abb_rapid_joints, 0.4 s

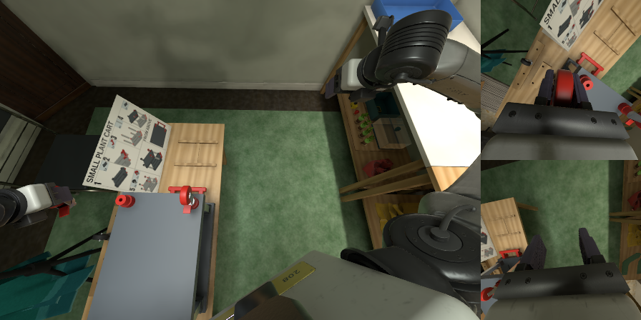R joints 44 86 -25 138 -102 100 76, 369 -416 529, 37 -21 -91, -49 -87 0, 58. L joints 109 70 -114 118 78 -67 -134, 493 357 431, 34 -3 -94, -9 -100 0, 26. Torso joints 504. Base. Head -29 69. Camera 209 -27 867, 32 -17 -93, -48 -88 0
T_ROB_R: MoveAbsJ [44.5,85.8,-24.9,137.7,-102.4,100.3,75.7], vmax, fine, tool0;
T_ROB_R: g_MoveTo 57.8;
T_ROB_L: MoveAbsJ [108.9,69.8,-114.0,118.4,78.4,-67.1,-134.3], vmax, fine, tool0;
T_ROB_L: g_MoveTo 26.4;
Set_torso [503.8];
Set_base [0.0,0.0,0.0];
Set_head [-28.5,68.8];

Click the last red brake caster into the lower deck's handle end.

T_ROB_R: MoveAbsJ [44.3,85.9,-25.0,137.7,-102.5,100.1,75.7], vmax, fine, tool0;
T_ROB_L: MoveAbsJ [109.6,64.2,-113.1,125.6,80.9,-64.9,-139.7], vmax, fine, tool0;
T_ROB_L: g_MoveTo 0.4;
Set_torso [504.7];
Set_base [-0.2,0.1,0.0];
